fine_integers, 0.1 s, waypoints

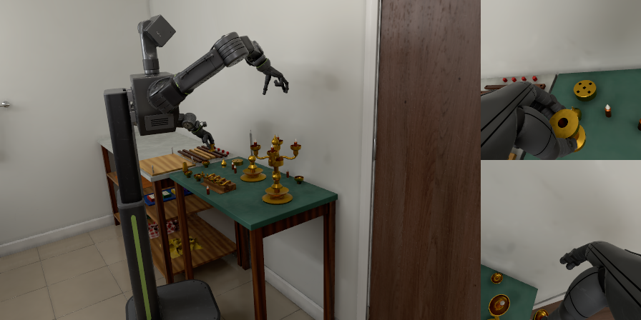R 561 -93 482, 0 0 -100, 100 0 0, 81, tips 13 -11 103, 20 89 104, 5 90 105, -8 34 56, -18 33 50. L 356 377 150, 24 -24 -94, -62 -79 4, 15, tips 12 -22 104, 20 -51 105, 5 -50 105, -9 -35 47, -18 -35 43. Base. Camera -88 -1663 695, 27 92 -29, 95 -30 -6
56118,-9256,48223,22213,22215,-50,8060,1265,-1060,10321,1985,8890,10431,525,8961,10529,-826,3397,5591,-1831,3308,5013,35591,37662,14987,27979,-9586,4688,1542,1220,-2245,10428,1998,-5140,10516,533,-4954,10526,-879,-3545,4729,-1824,-3494,4297,0,0,0

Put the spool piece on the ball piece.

56123,-9317,48246,22210,22226,-31,8060,1252,-1034,10329,1991,8895,10429,480,8962,10528,-802,3403,5574,-1817,3316,5011,39668,34833,19801,27281,-10831,4696,135,1453,-4031,9927,1847,-4255,10226,479,-4120,10138,-802,-3478,4794,-1761,-3398,4376,21,-17,-3
